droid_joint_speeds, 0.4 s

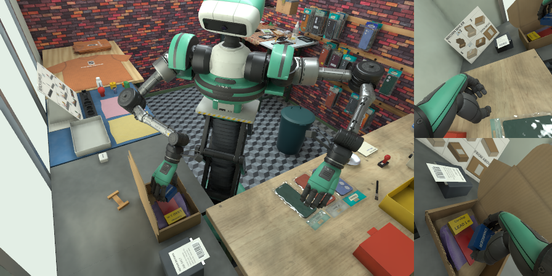R joints 48 40 -73 111 20 -85 81, 456 -111 103, -2 -2 -100, 97 -24 -2, 55, tips 15 12 124, 21 82 125, 4 82 125, -12 82 122, -27 79 109. L joints 64 99 -75 116 96 -43 -6, 398 382 219, -7 -5 -100, -93 37 5, 28, tips 15 -25 124, 21 -69 125, 4 -68 125, -12 -69 122, -28 -70 109. Torso joints 354. Base. Camera 980 205 869, -74 -23 -63, -31 95 2

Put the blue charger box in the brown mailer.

[-0.02, -0.33, 0.07, -0.27, -0.13, -0.46, 0.49, 0.58, 0.000, 0.000, 0.000, 0.000, 0.000, 0.000, 0.000, 0.000, 0.000, 0.000, 0.000, 0.000, 0.000, 0.000, 0.000, 0.00, 0.00, 0.00, 0.00, 0.00, 0.00, 0.00, 0.71, 0.000, 0.000, 0.000, 0.000, 0.000, 0.000, 0.000, 0.000, 0.000, 0.000, 0.000, 0.000, 0.000, 0.000, 0.000, 0.000, 0.000, 0.000, 0.000]
